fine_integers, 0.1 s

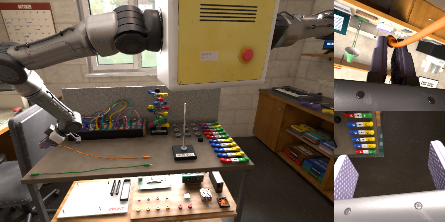R 366 -420 471, 0 0 -100, 0 -100 0, 94. L 301 649 108, 8 82 -57, -98 -3 -18, 10. Camera -514 268 528, 91 -23 -36, -25 -97 -1
36613,-42001,47132,31412,19,5,9400,30082,64873,10784,-16988,15046,6878,995

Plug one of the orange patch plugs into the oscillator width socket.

36629,-41996,47125,31408,33,3,9400,31106,63172,14041,-18620,13720,6021,32
